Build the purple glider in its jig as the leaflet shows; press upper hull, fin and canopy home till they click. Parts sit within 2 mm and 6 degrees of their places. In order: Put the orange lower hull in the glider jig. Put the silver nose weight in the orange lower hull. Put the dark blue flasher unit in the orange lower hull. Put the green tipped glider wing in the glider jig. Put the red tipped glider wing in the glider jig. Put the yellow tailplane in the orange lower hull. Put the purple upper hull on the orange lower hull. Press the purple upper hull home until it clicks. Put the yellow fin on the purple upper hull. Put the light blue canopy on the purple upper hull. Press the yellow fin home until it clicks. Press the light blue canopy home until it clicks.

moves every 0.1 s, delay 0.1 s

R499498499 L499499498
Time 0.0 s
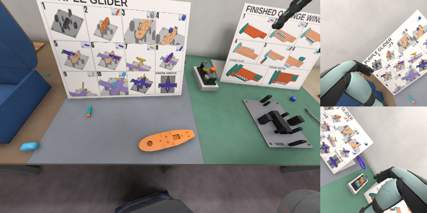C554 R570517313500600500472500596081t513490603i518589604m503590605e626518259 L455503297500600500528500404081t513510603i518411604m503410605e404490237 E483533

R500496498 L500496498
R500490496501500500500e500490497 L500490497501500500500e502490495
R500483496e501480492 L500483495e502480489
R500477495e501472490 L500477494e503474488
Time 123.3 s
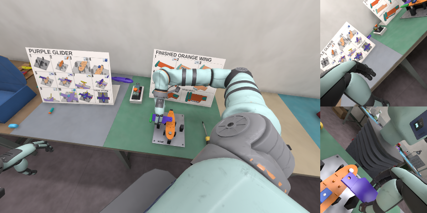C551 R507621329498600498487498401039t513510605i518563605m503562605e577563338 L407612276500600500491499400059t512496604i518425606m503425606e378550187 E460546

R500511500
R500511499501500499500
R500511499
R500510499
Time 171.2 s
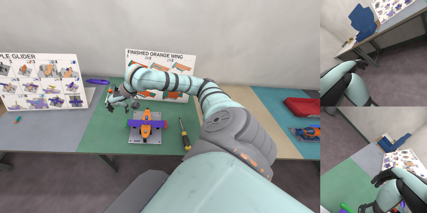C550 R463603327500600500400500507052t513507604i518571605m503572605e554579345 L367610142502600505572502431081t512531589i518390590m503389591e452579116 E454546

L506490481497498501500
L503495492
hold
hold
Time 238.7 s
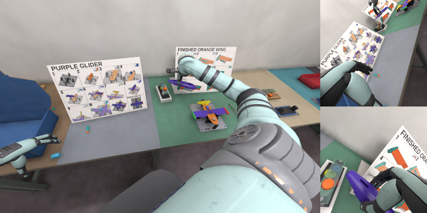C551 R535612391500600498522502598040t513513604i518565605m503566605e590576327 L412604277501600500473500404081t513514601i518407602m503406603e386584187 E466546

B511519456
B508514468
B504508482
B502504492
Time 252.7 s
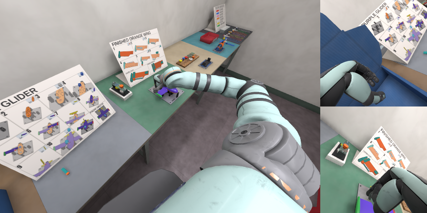C551 R500610373492598517453481587000t518536568i515537604m505537562e587570329 L374605222505599512565506424022t513480604i517446605m504445605e418582135 E466546

R482496469495483497500 L475501464501482499500t500498500i500499500m500500501e517503493
R482496469496482496500 L476501465501481498500t500497500i500499500e514504495
R481496470496483496500 L476501465501481498500m500499501
R481496470496483497500 L476501465501482499500t500499500
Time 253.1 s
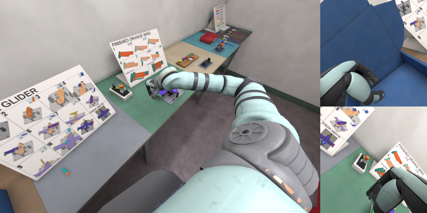C551 R491609359494599509431489572000t518536568i515537604m505537562e584568331 L363606207503599515583506445019t513477604i518446605m504445605e426583132 E466546

R482497470496483497500 L477501465501482499500
R483496471496484497500 L477500464501482499500
R485496475496486497500 L477500465501482499500
R488497480497489498500 L477500465502482498500
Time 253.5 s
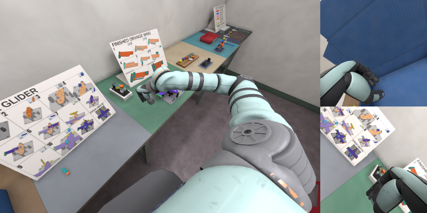C551 R483608346498600503415497553000t518536568i515537604m505537562e578569334 L352606192501598518595505469019t513476604i518445605m504445606e429583130 E466546

R493498487498493499500 L476500465502482499500e498502502
L477500465501481499500e496502503
L478499466501482499500e494499502
L478499467501483499500e492498502
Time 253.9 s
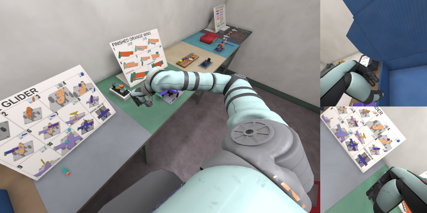C551 R480608340501600500410501543000t518536568i515537604m505537562e575569336 L342607176498598521600502497019t513476604i518445605m504445606e429583131 E466546

L480500470500484499500e491499503
L485500477500488499500
L491499486500492500500
L497498494
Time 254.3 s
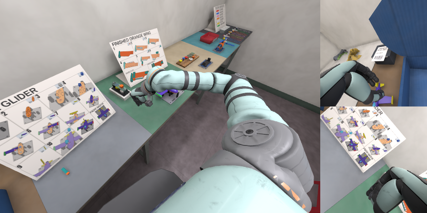C551 R480608340500600500410501543000t518536568i515537604m505537562e575569336 L333607163496598521598500519019t513476604i518445605m504445606e425581131 E466546

L501498498500499500500
hold
L501499500
hold
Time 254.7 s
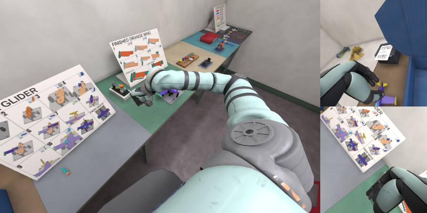C551 R480608340500600500410501543000t518536568i515537604m505537562e575569336 L332607162495598521597500523019t513476604i518445605m504445606e425581132 E466546

hold
L502498501
R502499500
hold
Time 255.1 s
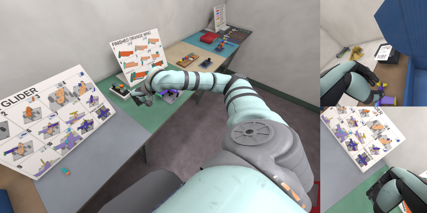C551 R480608340500600500410501543000t518536568i515537604m505537562e575569336 L332607162495598521597500523019t513476604i518445605m504445606e425581132 E466546

L501499499
hold
hold
B498502498
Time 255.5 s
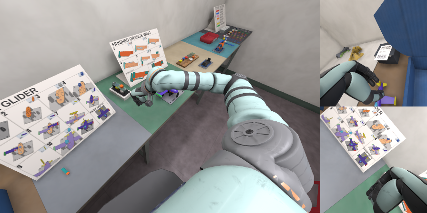C551 R480608340500600500410501543000t518536568i515537604m505537562e575569336 L332608162495598521597500523019t513476604i518445605m504445606e425581132 E466546

B495507495
B491512492
B487518489
B483523485
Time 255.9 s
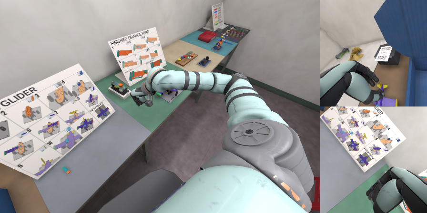C551 R480608340500600499410501543000t518536568i515537604m505537562e575569336 L332607161495598521597500523019t513476604i518445605m504445606e425581131 E466546

B480528481
B477532478
B474537475
B471541472
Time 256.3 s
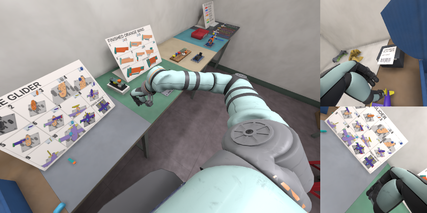C551 R480608340500600499410500543000t518536568i515537604m505537562e574569338 L332607162495598521597500523019t513476604i518445605m504445606e426581133 E466546

B469545470
B466548468
B464551466
B462554464
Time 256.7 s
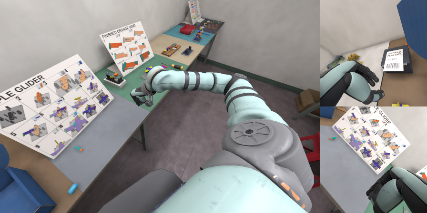C551 R480608340500600499410500543000t518536568i515537604m505537562e574569339 L332607162495598521597500523019t513476604i518445605m504445606e427581133 E466546

B461556463
B460557462
L500499500 B460559461
B460559460
